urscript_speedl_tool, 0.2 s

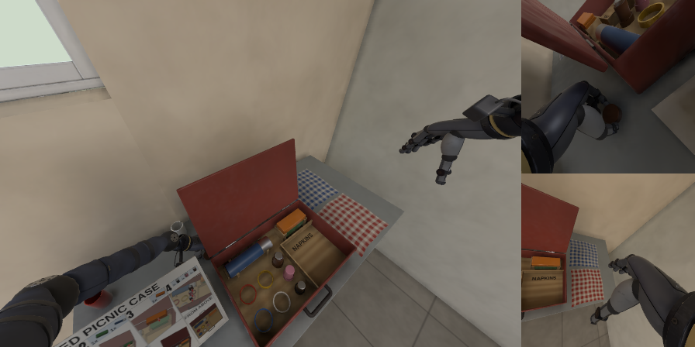R 394 264 335, 0 100 0, -5 0 100, 96, tips 15 -12 123, 21 106 124, 4 106 125, -13 107 122, -28 104 102. L -242 811 350, 0 100 0, -88 0 -48, 21, tips 15 -21 124, 14 -71 125, 7 -43 67, -10 -40 59, -21 -40 53. Base. Head -3 42. Camera 827, 0 67 75, 100 0 0

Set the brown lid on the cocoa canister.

speedl(in_tool([0.000, 0.000, 0.000, 0.00, 0.00, 0.00]), a=5) # right
rq_move(0) # right
set_thumb([0.000, 0.000, 0.000]) # right
set_index([0.000, 0.000, 0.000]) # right
set_middle([0.000, 0.000, 0.000]) # right
set_ring([0.000, 0.000, 0.000]) # right
set_little([0.000, 0.000, 0.000]) # right
speedl(in_tool([-0.010, 0.020, -0.111, 0.00, 0.00, 0.00]), a=5) # left
rq_move(237) # left
set_thumb([0.000, 0.000, 0.000]) # left
set_index([0.000, 0.000, 0.000]) # left
set_middle([0.000, 0.000, -0.005]) # left
set_ring([0.000, 0.000, 0.000]) # left
set_little([-0.002, -0.005, -0.006]) # left
set_base([0.000, 0.000, 0.00])
set_head([0.00, 0.00])
